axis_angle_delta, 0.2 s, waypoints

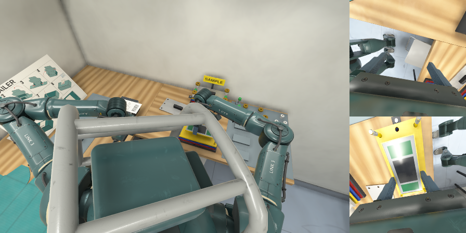R 507 -61 939, -1 0 -100, -99 10 1, 66. L 320 221 998, 0 0 -100, 100 -10 0, 110. Base. Camera -26 -53 1654, 62 13 -77, 23 -97 2

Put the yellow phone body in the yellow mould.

right position: -0.1 0.2 -1.7; rotation: 0.39 -0.91 0.15 0.2; gripper: 6.1
base: 0.0 0.0 0.0
